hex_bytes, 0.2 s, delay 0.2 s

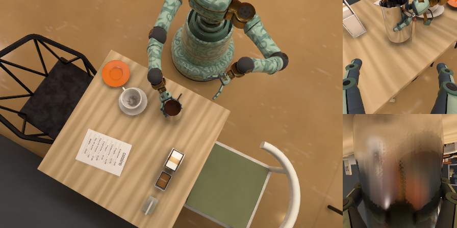R 7 1097 211, 45 37 -81, 88 -2 47, 65, tips 0 -37 96, 0 39 97. L 163 1042 301, -76 50 -41, -36 20 91, 83, tips 0 50 96, 0 -49 97. Camera 1169, 0 98 18, 100 0 0

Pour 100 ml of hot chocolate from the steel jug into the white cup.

8247D075A90281092364C8008008008008008009607F88557F984E836000800800800800800800
